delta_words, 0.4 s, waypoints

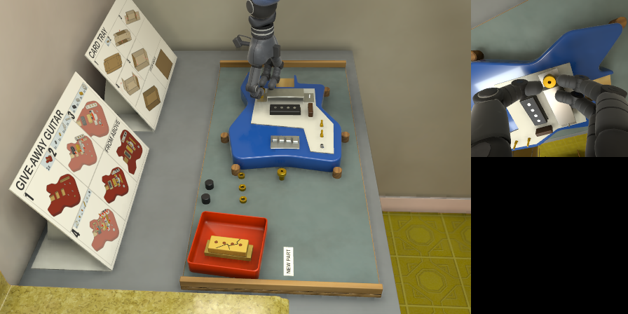R 43 829 1200, 1 100 0, 48 0 88, 21, tips 0 -23 159, 15 22 160, -15 21 160. Base. Camera 911, -3 67 74, 100 5 0

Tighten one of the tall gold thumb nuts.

R right 2 away 2 ccw 21 close 12t500506500i500493500m500493500 B500500500
